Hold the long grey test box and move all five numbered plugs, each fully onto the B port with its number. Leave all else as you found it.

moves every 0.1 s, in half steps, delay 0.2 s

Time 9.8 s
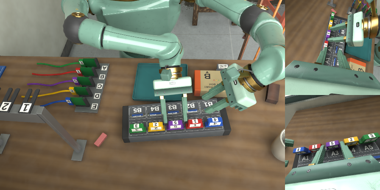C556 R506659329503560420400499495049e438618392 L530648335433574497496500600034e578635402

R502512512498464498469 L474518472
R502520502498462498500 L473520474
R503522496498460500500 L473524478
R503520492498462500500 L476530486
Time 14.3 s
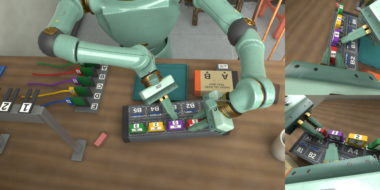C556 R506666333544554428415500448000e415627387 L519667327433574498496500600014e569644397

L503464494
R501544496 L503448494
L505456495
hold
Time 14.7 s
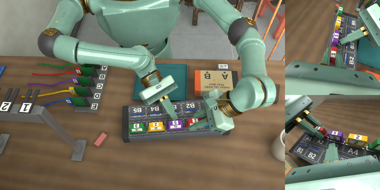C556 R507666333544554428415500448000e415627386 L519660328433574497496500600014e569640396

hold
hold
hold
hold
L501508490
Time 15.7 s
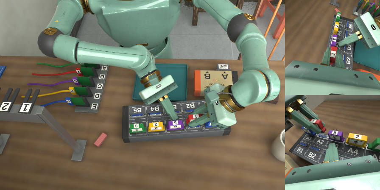C556 R506666333544554428415500448000e415627387 L519659327433574498496500600014e568639396

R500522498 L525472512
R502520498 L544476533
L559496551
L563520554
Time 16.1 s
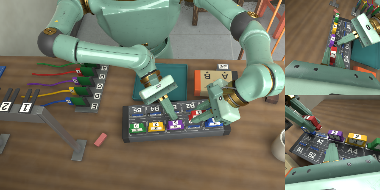C556 R506666333543555429415500448000e415626387 L523654331433574497496500600014e574638399

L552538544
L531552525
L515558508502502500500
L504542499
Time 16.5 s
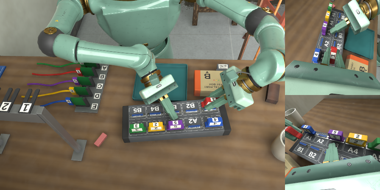C556 R506666333543556429415500448000e415626387 L533658341433574497496501600014e586643406

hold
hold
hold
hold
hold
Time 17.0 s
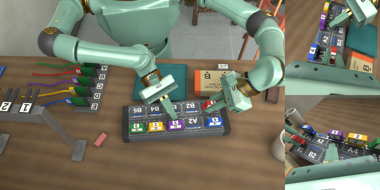C556 R506666333543556429415500448000e415626387 L534664341433574498497500600014e588647408

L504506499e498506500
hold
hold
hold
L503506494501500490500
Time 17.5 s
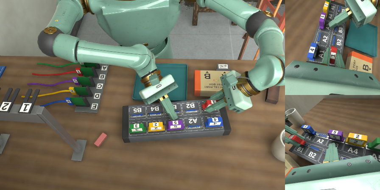C556 R506666333543556429415500448000e415626387 L534664342433574498497500600014e588648409

L503508494501500478500
L503508496500502472500
L503506496500502474500
L503506496500500484500
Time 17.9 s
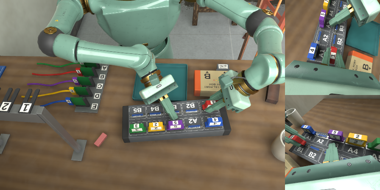C556 R506666333543556429415500448000e415626387 L534665342443582498497500600014e587644407

L503506494
hold
L503504494502500500500
hold
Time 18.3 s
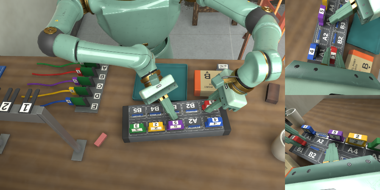C556 R506666333543556429415500448000e415626387 L534665342449586498497500600014e586642406

hold
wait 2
L500506498
hold
L503504496
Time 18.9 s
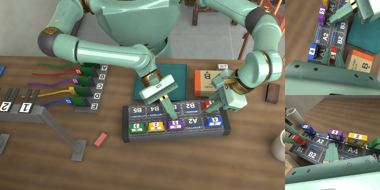C556 R506666333543556429415500448000e415626387 L534665342449586499497500600014e585641406

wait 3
L503508496
L503510496500500502500
L503510494
L501508494
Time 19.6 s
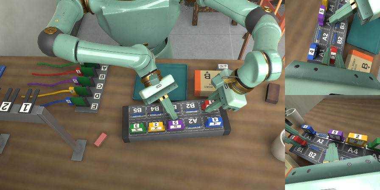C556 R506666333543556429415500448000e415626387 L534665342449586499497500600014e585642406

L503508496
L507508495
L505508495
L503510494
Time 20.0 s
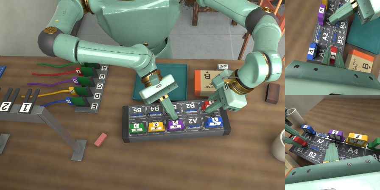C556 R506666333543556429415500448000e415626387 L534665342449586498497500600014e586642407

L501516494
L501522494
L501532494
L501540494
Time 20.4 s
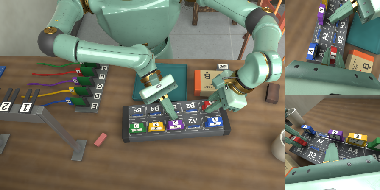C556 R506666333543556429415500448000e415626387 L534666342448586498497500600014e586643407

L501540494
hold
hold
hold
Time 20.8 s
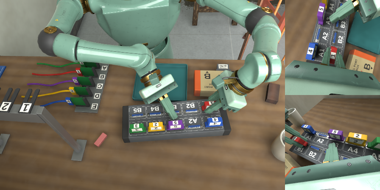C556 R506666334543556429415500448000e415626387 L534667342448585497497501600015e586644407

L503522494
L503512494
L503506494
L503502494
L503500494
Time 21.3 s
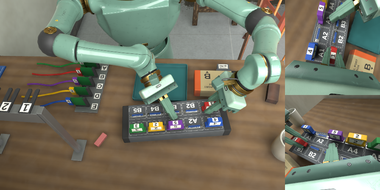C556 R506666333543556429415500448000e415626387 L534667342448585498497500600014e586644407

hold
hold
L503502496500500500520
L503504496
L503508496
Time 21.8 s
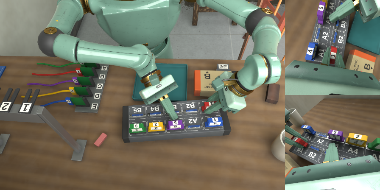C556 R506666333543556429415500448000e415626387 L534667342448585499497500600032e586643407

R505516497
R510500497 L503502496
R521484497 L503494496
R535478495504500503500 L503472494
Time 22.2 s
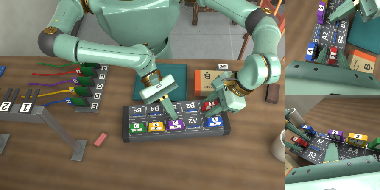C556 R507666333543557430414500448000e416626387 L534667342448586499497500600034e586643407

R541488494504502503500 L503450490
R529500496 L503454468499500508500
R513504496 L500472445499500518500
L500488431501500524500
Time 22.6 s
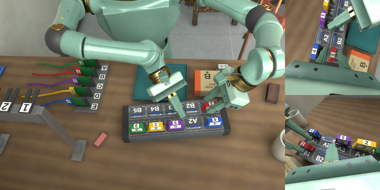C556 R513663333542559431414500449000e422624387 L534659341448585498497500600034e585639406

R503504496 L501500434499500522500
L502506456498500514500
hold
hold
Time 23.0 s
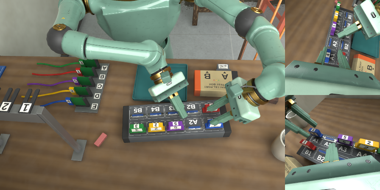C556 R514663333542559431414500449000e423624387 L534657328435576499498500600034e571635398

hold
R503516494498502500500 L503520490
R503526490 L502534488502502500500
R505532493 L502544488
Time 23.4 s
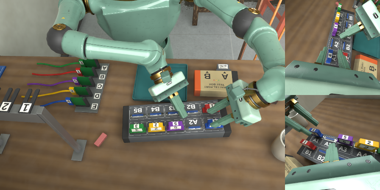C556 R514663333542558430414500449000e423624387 L534657328435576498498501600034e571635398

R503530494500502500500 L501542492502500500494
R502530498 L503532496
R502540498 L505524495500500500487
R501542496 L503518490
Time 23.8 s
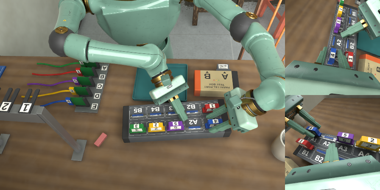C556 R514666332541556428413500450000e424627387 L534664327434576499498499600028e570638397

hold
L503510490
L503508490500500500479
hold
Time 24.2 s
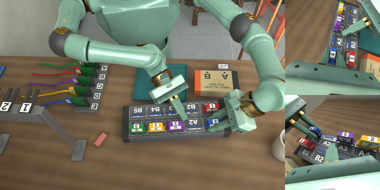C556 R514666332542554427413500450000e423628387 L534666327435576499498500600021e570639397

L503506492502500500500
hold
hold
hold
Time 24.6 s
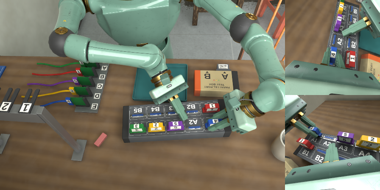C556 R514666332542554427413500450000e423628387 L534667327435576499498500600014e570640397

L503496494
L503482496
L503464496
L503446496
L503456496
R501542494
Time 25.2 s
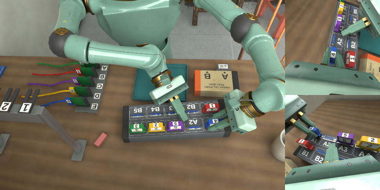C556 R514666332542554427413500450000e423628387 L534662327434576499498500600014e570636397

hold
hold
hold
hold
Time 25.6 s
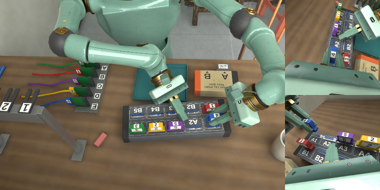C556 R514666332542554427413500450000e423628387 L534658328435576499498500600014e569635397

L506508489
L508508485
hold
hold
hold
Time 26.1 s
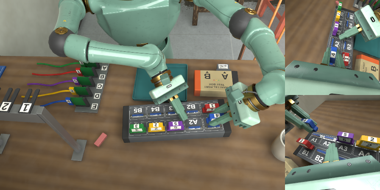C556 R514666332542554427413500450000e423628387 L534658327434575499498500600014e568634396

R501524496 L491488495
R498508498 L474472500
R488496498507500505500 L444476512
R472486498e461472504 L416492522
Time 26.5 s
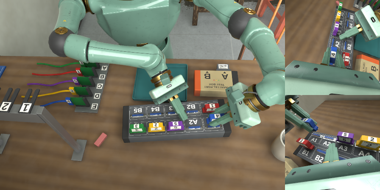C556 R514666332541556428413500450000e423627387 L532656327435576499498500600014e568633397

R442484498504500503500 L403502530
R415494498 L396504532e491534495
R404502496504500503500 L397504530
R404504496504500503500 L399506530
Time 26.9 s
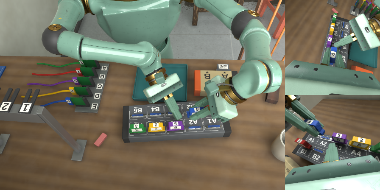C556 R505664332540558429413499450000e412623388 L515654332435576499498500600014e570639397

R408504497504500501500 L413518528
R413506498504500501500 L428532522
R438518497504500503500e432500523 L456550512
R464526497e458506514 L483558504
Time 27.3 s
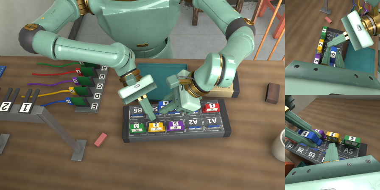C556 R484663332540560430413500450000e393623391 L494656338435576499498500600014e565644395

R486528498e475512506 L500542498
R496524497
R501518496
hold
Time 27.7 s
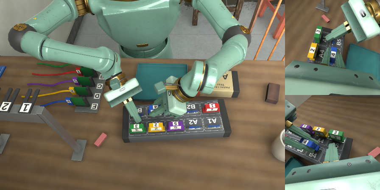C556 R477667332540560431413499450000e389624392 L490664339435576499498500600014e565649395

hold
L503506496
R502518498
L501504494500502502500
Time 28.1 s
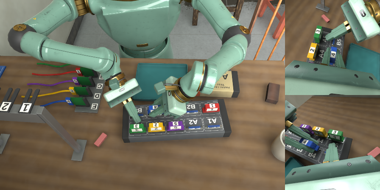C556 R477667332540560430413499450000e389625392 L490664340435576499498500600014e565649395

L501504492
L501508494
L501510494
L503512496
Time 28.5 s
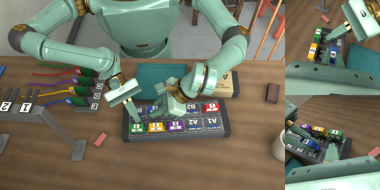C556 R477667332540560430413499450000e389625392 L490664339434575499499500600014e565649395

L503512496
L503516496
L501524494
L501536494
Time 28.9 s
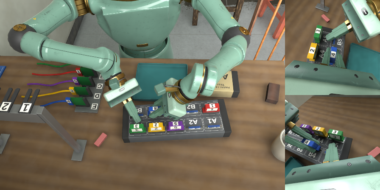C556 R477667332540560430413499450000e389625392 L490665339434575499499501600014e565650395

L501546494
L501548492
hold
hold
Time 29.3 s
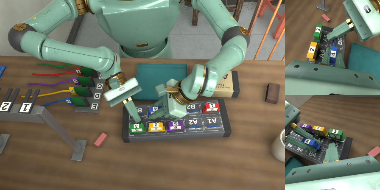C556 R477667333540560430413499450000e389625392 L490667339434575498499501600015e565651395

hold
L503520494
L505508495
L505502495
L503498494
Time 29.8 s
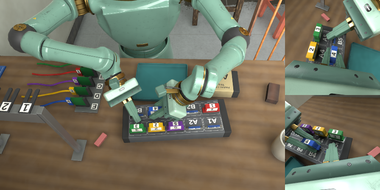C556 R477667332540559430413499450000e389625392 L490667339434575499499501600014e565651395

L501496496
hold
hold
hold
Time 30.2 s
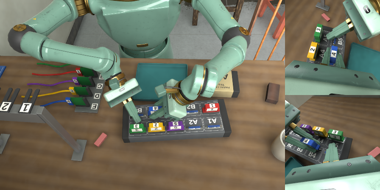C556 R477667332540560430413499450000e389625392 L490666339434576499499500600014e565650395

L503504496
hold
L502504498
L500502500
L500502500
L502504498
hold
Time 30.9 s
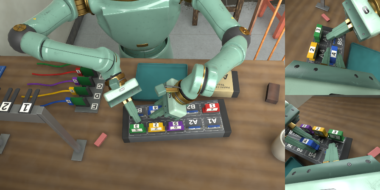C556 R477667332540560430413499450000e389625392 L490666339434576499499500600014e565650395

hold
L500508498
L500510500
L498510498
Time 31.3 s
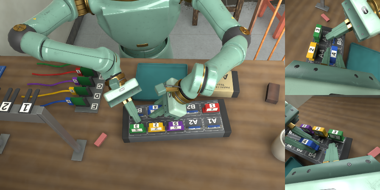C556 R477667332540560430413499450000e389625392 L490666339434575499499500600014e565650395

L499510496
L501508494502500498500
L505506495
L507506497
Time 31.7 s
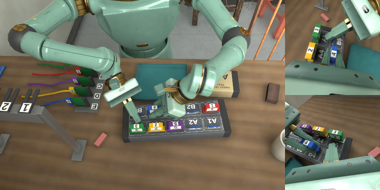C556 R477667332540560430413499450000e389625392 L489667340435576499499500600014e565651395

L508506499
L506506501
L504506501
hold
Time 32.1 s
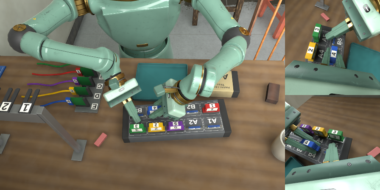C556 R477667332540559430413499450000e389625392 L489667340435576499499500600014e565651395

L502508498502502500500
L504510499
L504512499
hold
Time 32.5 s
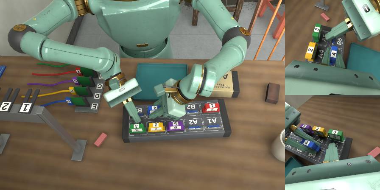C556 R477667332540560430413499450000e389625392 L489667340434575499500500600014e565651395

hold
L504506499502500498511
L502504498
L502502498
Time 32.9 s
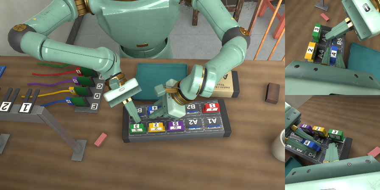C556 R477667332540559430413499450000e389625392 L489667340434575499500501600014e565651395

hold
L503500496502500502500
R503518496 L503498496501498506500
L503496496501498506500
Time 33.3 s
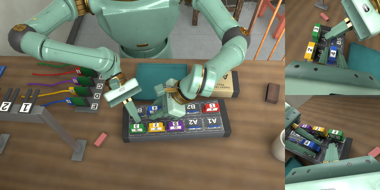C556 R477667332540560430413499450000e389625392 L490667340435576500500500600025e565651395

L501496496501500506500
L501500496501500504500
L501504496
hold
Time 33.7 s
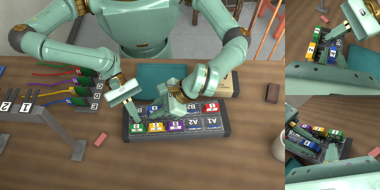C556 R477667332540560430413499450000e389625392 L489665340431573500499499600025e566651396

L503504496500500500496
L503504496
hold
hold
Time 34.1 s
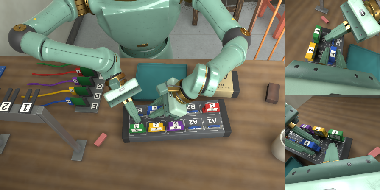C556 R477667332540560430413499450000e389625392 L489665340431573500499499600021e566651396

L501504496502500500479
hold
hold
hold
hold
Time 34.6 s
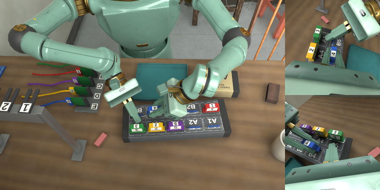C556 R477667332540560430413499450000e389625392 L489665340431573500499499600014e566651396

hold
L502512498
L501518496
L501528496
L501536496
L501538496
L501536496502500498500
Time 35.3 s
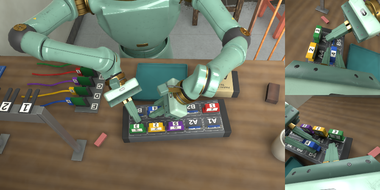C556 R477667333540560430413499450000e389625392 L489666340431572499499500600014e566652396

hold
hold
L501520496
L500510498
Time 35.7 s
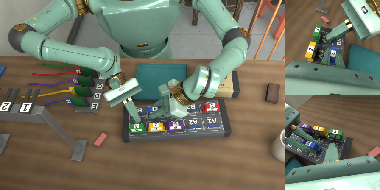C556 R477667333540560430413499450000e389625392 L489667340430572499499501600014e566653396

L502504498
R501518496 L502498498
hold
hold
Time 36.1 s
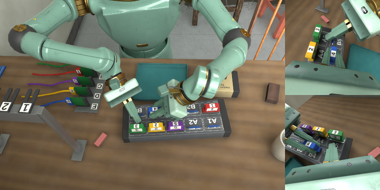C556 R477667332540559430413499450000e389625392 L489667340431572499499500600014e566653396

hold
L502500498500500500520
L502502498
L502508498502500498500
L503510496
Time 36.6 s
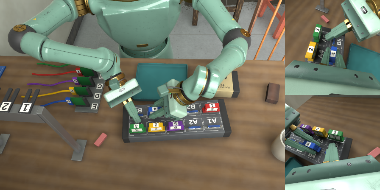C556 R477667332540560430413499450000e389625392 L489666340431572499499500600034e566652396

L503504496
L503494496
L503472494
L502454488
